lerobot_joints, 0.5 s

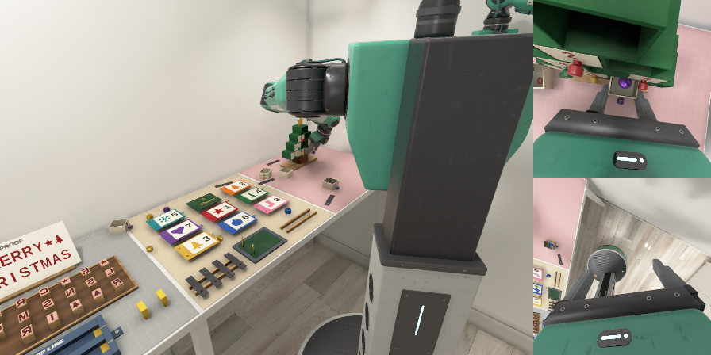R joints 130 58 -108 112 -65 98 -128, 492 -304 1244, 0 0 -100, 0 -100 0, 110. L joints 79 24 -106 64 59 -74 108, 765 274 853, 27 42 -87, 83 -56 -1, 47. Torso joints 697. Base. Camera -631 201 1366, 88 20 -43, 20 -98 -6
{"right_j1.pos": 129.5, "right_j2.pos": 58.4, "right_j3.pos": -107.7, "right_j4.pos": 112.0, "right_j5.pos": -65.3, "right_j6.pos": 97.7, "right_j7.pos": -127.9, "right_grip.pos": 100, "left_j1.pos": 79.0, "left_j2.pos": 24.5, "left_j3.pos": -106.1, "left_j4.pos": 64.2, "left_j5.pos": 58.8, "left_j6.pos": -73.9, "left_j7.pos": 108.0, "left_grip.pos": 43, "t1.pos": 697.3, "forward.pos": 0.0, "left.pos": 0.0, "turn_left.pos": 0.0}

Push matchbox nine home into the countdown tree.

{"right_j1.pos": 129.4, "right_j2.pos": 58.4, "right_j3.pos": -107.8, "right_j4.pos": 112.1, "right_j5.pos": -65.4, "right_j6.pos": 97.6, "right_j7.pos": -127.9, "right_grip.pos": 100, "left_j1.pos": 79.3, "left_j2.pos": 24.4, "left_j3.pos": -107.0, "left_j4.pos": 63.1, "left_j5.pos": 59.4, "left_j6.pos": -73.0, "left_j7.pos": 107.2, "left_grip.pos": 56, "t1.pos": 698.0, "forward.pos": 0.1, "left.pos": 0.0, "turn_left.pos": 0.0}
